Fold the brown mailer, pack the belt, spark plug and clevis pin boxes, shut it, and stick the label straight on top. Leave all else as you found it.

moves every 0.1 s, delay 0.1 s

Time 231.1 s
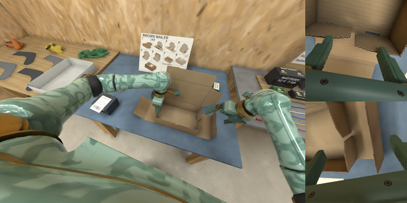C554 R582620313475594523590531470105e607591233 L509630337501600501468501405074e437572323

R504499499498498509500
hold
hold
R496517501499499506500
R493535502499497512500e481517500
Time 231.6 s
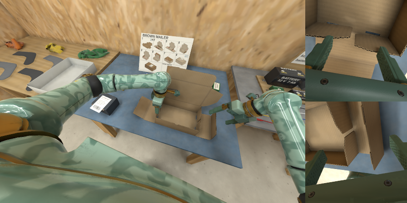C554 R585620313460590519585544471105e609590233 L509630337501600501468501405074e437572323

R493540503501498514500e477521498
R492535503504500512500
R491527503503500508500
R490516504502500503500
R490508504
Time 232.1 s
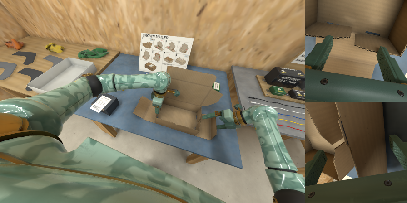C554 R580638314442579519575561475105e599598232 L509630337500600501468501405074e437572323

R492503503
R495500502
R496499501
R496496501500500501500
R496493501
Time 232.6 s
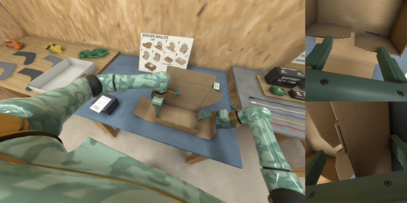C554 R577639315442579520575561475105e597599233 L509630337500600501468501405074e437572323

R496490502500500501500
R496487502500500502500
R494485502501500504500
R493486503502500505500
R490488504502500505500
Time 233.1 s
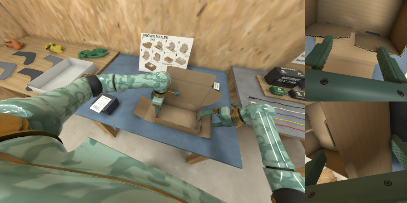C554 R575632315439577521572564475105e598598233 L509630337500600501468501405074e437572323

R489489504502500506500
R492494503
hold
hold
hold
R494497503e495502503
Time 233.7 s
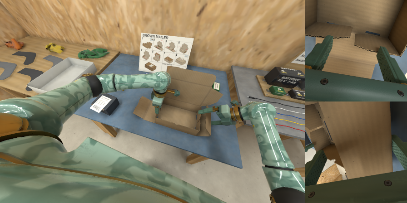C554 R571629317435572522569569477105e598598233 L509630337500600501468501405074e437572323

R489494504500499501500
R486493505
R485494505
R489498504
R494503502501500500485
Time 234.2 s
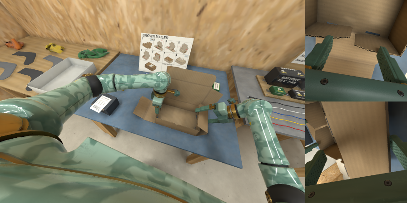C554 R566626318434572522568569477105e596599236 L509630337500600501468501405074e437572323

R498506501
R501506500500500500469
R502506500499500499500
R501506500499501496488
R498506500499502492500
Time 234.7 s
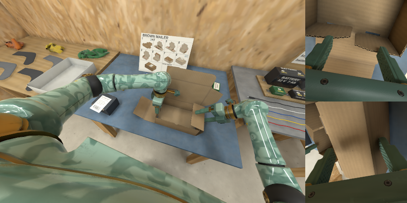C554 R565629319435573522569568477072e595599236 L509630337501600501468501405074e437572323

R496505501500503488496
R496504501502504485500
R497503501503505485500e493506495
R498503502504506485500
R499504503504505485500
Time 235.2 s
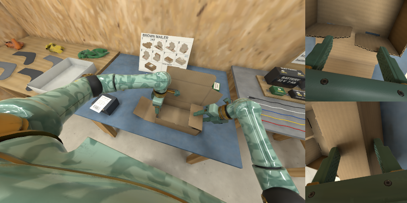C554 R565631319453584526581553474056e593601234 L509630337501600501468501405074e437572323

R500505503504504487500
R500506503504503490500
R500507502504503492500
R500508502504503492495
R501508502505502491500
